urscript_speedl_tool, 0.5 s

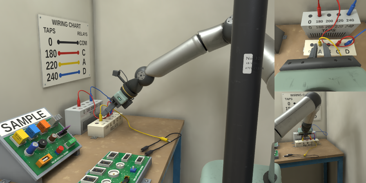R -131 260 966, -71 68 17, 23 0 97, 19. Base. Camera 343, 0 18 98, 100 0 0

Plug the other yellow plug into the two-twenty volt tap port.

speedl(in_tool([-0.011, -0.010, -0.186, 0.12, -0.40, 0.68]), a=5)
rq_move(204)
set_base([0.000, 0.000, 0.000])
